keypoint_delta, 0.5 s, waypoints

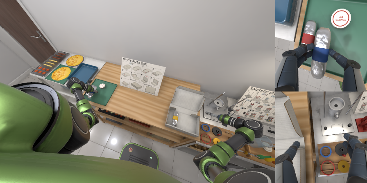R 621 773 276, 20 83 52, 93 0 -36, 117, tips 0 -67 145, 12 67 147, -12 66 147. L -438 829 544, -10 92 38, 97 18 -18, 36, tips 0 27 145, 12 -25 146, -12 -27 147. Base. Camera 1736, 0 84 55, 100 0 0

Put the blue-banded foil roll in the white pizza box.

R501500499503500499495500502t500500500i500500500m500500500 L575454475486497502516503497t500490497i500507498m500510498
